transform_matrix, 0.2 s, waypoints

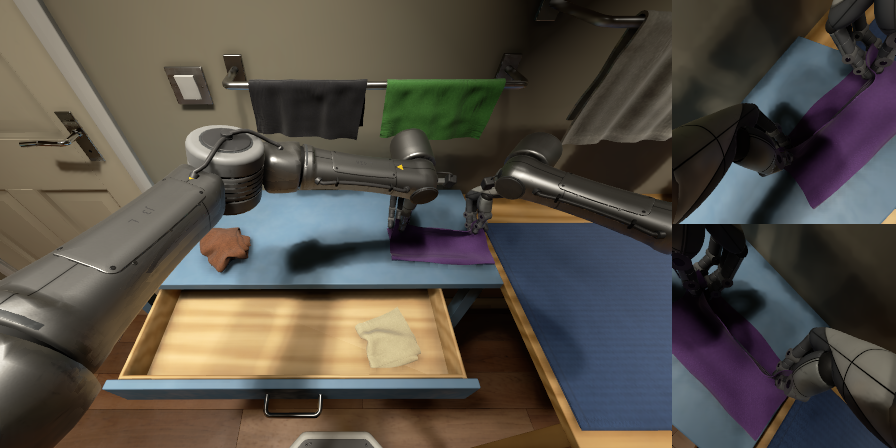R 618 -363 868, -38 -6 -92, 91 17 -38, 0, tips 19 51 132, 26 60 137, 6 58 135, -11 52 131. L 628 -172 868, -38 9 -92, -89 22 39, 0, tips 19 -50 133, 26 -61 136, 6 -59 135, -11 -54 132. Base. Head 0 47. Camera 136 -3 1412, 68 0 -73, 0 -100 0
right matrix: -0.177 0.909 -0.376 0.618 0.984 0.165 -0.065 -0.363 0.003 -0.382 -0.924 0.868; gripper: 0.000; thumb: 0.019 0.051 0.132; index: 0.026 0.060 0.137; middle: 0.006 0.058 0.135; ring: -0.011 0.052 0.131
left matrix: -0.241 -0.892 -0.382 0.628 -0.970 0.223 0.093 -0.172 0.002 0.393 -0.920 0.868; gripper: 0.000; thumb: 0.019 -0.050 0.133; index: 0.026 -0.061 0.136; middle: 0.006 -0.059 0.135; ring: -0.011 -0.054 0.132
base: 0.000 0.000 0.000
head: -0.001 0.820

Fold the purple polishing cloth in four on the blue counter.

right matrix: -0.177 0.895 -0.409 0.627 0.984 0.162 -0.072 -0.364 0.002 -0.416 -0.910 0.853; thumb: 0.019 0.061 0.128; index: 0.022 0.045 0.132; middle: 0.007 0.053 0.133
left matrix: -0.242 -0.869 -0.432 0.637 -0.970 0.216 0.109 -0.172 -0.002 0.446 -0.895 0.852; thumb: 0.019 -0.061 0.127; index: 0.023 -0.049 0.132; middle: 0.006 -0.054 0.133
head: -0.003 0.821
